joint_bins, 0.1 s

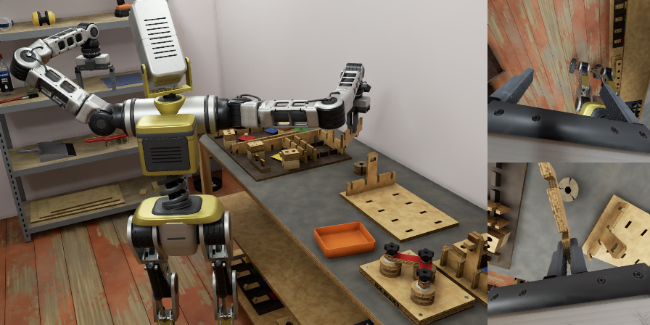R joints 82 115 -72 94 -85 100 10, 203 -615 1054, 1 0 -100, -50 -87 0, 8. L joints 0 128 27 109 134 -98 32, 318 316 1221, 0 0 -100, 0 -100 0, 110. Torso joints 433. Base. Camera -1530 -288 1713, 91 4 -41, 2 -100 -6

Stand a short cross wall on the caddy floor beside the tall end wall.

127 138 127 123 129 127 131 1 128 128 128 128 128 128 128 255 128 128 128 128
